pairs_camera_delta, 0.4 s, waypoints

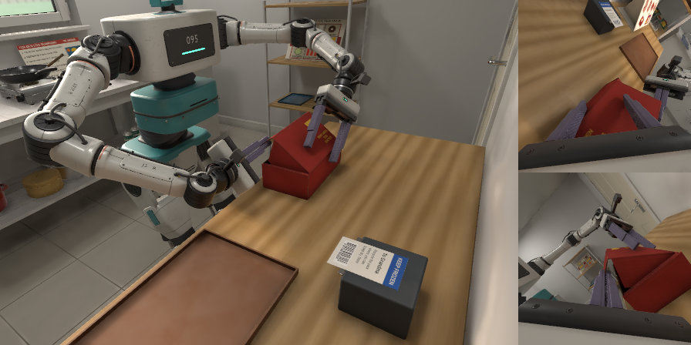R 15 -79 855, 53 -45 72, 58 81 8, 2. L 169 -59 867, -34 93 -16, -78 -38 -50, 88. Base. Camera 480, -5 -87 -50

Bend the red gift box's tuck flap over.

R: position x=+7 y=+8 z=+1 rotation rx=-7.5 ry=+6.6 rz=-9.7 grip=-2 | L: position x=+0 y=+0 z=+0 rotation rx=+0.1 ry=+0.0 rz=+0.1 grip=-1 | base forward=+0 left=+0 turn_left=+0.0
